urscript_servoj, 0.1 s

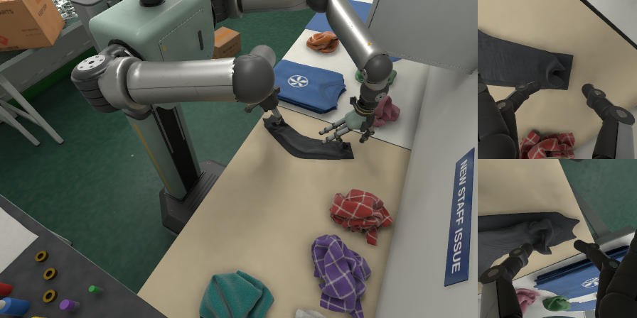R joints 99 -15 -111 105 -53 -8 55, 321 207 846, 6 28 -96, -89 45 8, 61, tips 0 -46 145, 23 103 129, 0 32 147, -23 103 129. L joints 99 22 -122 69 -66 17 -15, 640 216 848, 0 1 -100, 89 46 0, 61, tips 0 47 145, 23 -103 129, 0 -32 147, -23 -103 129. Torso joints 706. Base. Camera 608 -506 1592, -32 49 -81, 87 49 -4
servoj([1.7288, -0.2594, -1.9366, 1.8249, -0.9187, -0.1446, 0.9616]) # right
rq_move(132) # right
set_thumb([0.000, -0.046, 0.145]) # right
set_index([0.023, 0.103, 0.129]) # right
set_middle([0.000, 0.032, 0.147]) # right
set_ring([-0.023, 0.103, 0.129]) # right
servoj([1.7285, 0.3906, -2.1267, 1.2009, -1.1604, 0.3052, -0.2633]) # left
rq_move(132) # left
set_thumb([0.000, 0.047, 0.145]) # left
set_index([0.023, -0.103, 0.129]) # left
set_middle([0.000, -0.032, 0.147]) # left
set_ring([-0.023, -0.103, 0.129]) # left
set_torso([0.706])
set_base([0.000, 0.000, 0.0000])

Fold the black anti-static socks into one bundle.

servoj([1.7283, -0.2691, -1.9410, 1.8248, -0.9220, -0.1608, 0.9675]) # right
rq_move(157) # right
set_thumb([0.000, -0.037, 0.145]) # right
set_middle([0.000, 0.028, 0.147]) # right
servoj([1.7261, 0.3893, -2.1270, 1.1984, -1.1587, 0.3045, -0.2639]) # left
rq_move(166) # left
set_thumb([0.000, 0.038, 0.145]) # left
set_index([0.023, -0.102, 0.129]) # left
set_middle([0.000, -0.024, 0.147]) # left
set_base([0.000, 0.000, 0.0001])
